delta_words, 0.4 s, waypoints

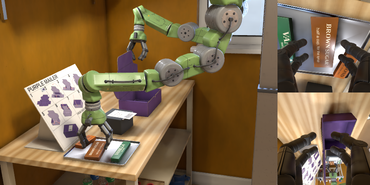R -26 419 1938, -11 94 -33, 93 -2 -37, 30, tips 18 -23 146, 18 23 146, -18 23 146, -18 -22 146. L -192 612 1254, 0 100 0, -99 0 17, 71, tips 19 44 146, 18 -44 147, -18 -44 147, -18 43 146. Base. Camera 656, -1 31 95, 100 4 0

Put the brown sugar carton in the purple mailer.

R right 0 close 1t500501500i500501500m500500500r500500500 L down 25 near 1 tipaway 0 close 1t500500500i500500500r500500499 B500500500
